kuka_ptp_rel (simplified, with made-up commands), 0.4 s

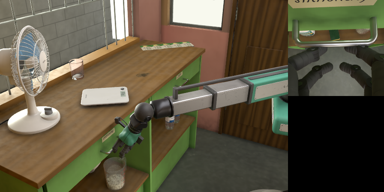R joints -43 150 159 -23 -73 147, 741 519 27, 46 -8 -88, -18 -98 -1, 27, tips 18 -21 145, 18 22 145, -18 14 143, -18 -13 143. Torso joints 618. Camera 279 1451 805, 32 -83 -45, -94 -35 -2

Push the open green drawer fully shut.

PTP_REL {A1 -0.77, A2 -4.2, A3 -4.2, A4 -0.25, A5 -0.29, A6 0.74}
GRIP(76.3)
SET_thumb({thumb_x 0.8, thumb_y -38.3, thumb_z 7.1})
SET_index({index_x 0.0, index_y 40.4, index_z 7.9})
SET_middle({middle_x 0.0, middle_y 41.8, middle_z 7.1})
SET_ring({ring_x 0.0, ring_y -42.3, ring_z 7.1})
